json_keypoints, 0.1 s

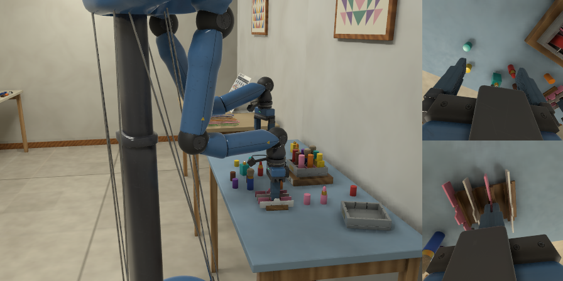R 317 -221 34, 0 0 -100, -40 -92 0, 2. L 514 139 162, 0 0 -100, 0 -100 0, 94. Base. Camera -488 -1294 625, 44 86 -27, 89 -46 -1
{"right": {"points": [317.2, -220.4, 154.1, 321.6, -210.5, 34.1, 312.7, -231.0, 34.1]}, "left": {"points": [513.9, 138.8, 281.5, 513.9, 81.8, 161.5, 513.8, 195.8, 161.5]}, "base": [0.0, 0.0, 0.000]}

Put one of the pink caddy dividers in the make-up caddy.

{"right": {"points": [316.7, -219.6, 164.8, 320.7, -210.6, 44.8, 312.6, -229.4, 44.9]}, "left": {"points": [513.7, 138.6, 281.6, 513.7, 81.5, 161.6, 513.6, 195.5, 161.6]}}
